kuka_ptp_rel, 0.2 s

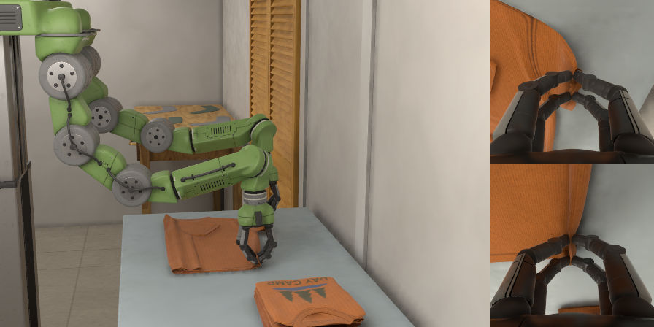R joints 5 6 33 68 133 130 128, 547 -239 805, 4 0 -100, 100 -1 4, 0, tips 18 -8 144, 18 7 143, -18 4 142, -18 -7 145. L joints -11 25 32 43 138 121 -30, 623 95 834, 4 0 -100, 100 0 4, 0, tips 18 8 144, 18 -7 143, -18 -7 144, -18 7 144. Torso joints 695. Base. Camera 249 -1952 1425, 15 97 -21, 99 -15 0

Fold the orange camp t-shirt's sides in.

R: PTP_REL {A1 0.04, A2 -1.30, A3 0.92, A4 1.44, A5 -0.28, A6 0.58, A7 -0.38}
L: PTP_REL {A1 -0.24, A2 -4.49, A3 4.59, A4 3.33, A5 -2.29, A6 3.55, A7 -1.91}
